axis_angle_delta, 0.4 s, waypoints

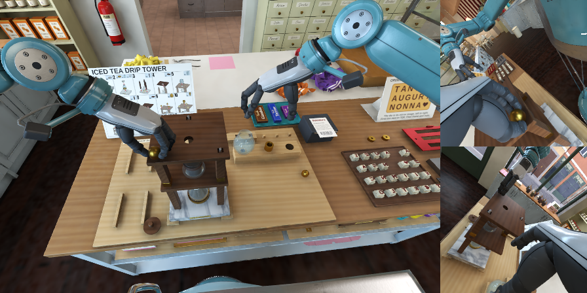R 466 -159 1122, 0 0 -100, 26 97 0, 90, tips 15 -7 124, 23 96 127, 7 100 125. L 388 112 1105, 0 -2 -100, 3 100 -2, 19, tips 16 -31 124, 24 -64 125, 7 -65 125. Base. Camera 118 -7 1439, 63 -6 -78, -10 -100 0

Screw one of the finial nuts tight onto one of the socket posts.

right position: 0.0 0.0 0.0; gripper: 9.0; thumb: 0.0 0.1 0.0; index: 0.1 0.4 -0.2; middle: 0.0 0.0 0.0
left position: 0.1 -0.1 0.0; rotation: -0.01 0.00 -1.00 50.0; gripper: 0.4; thumb: 0.0 -1.0 -0.3; index: -0.1 0.6 -0.2; middle: 0.0 0.5 -0.2
base: 0.0 0.0 0.0
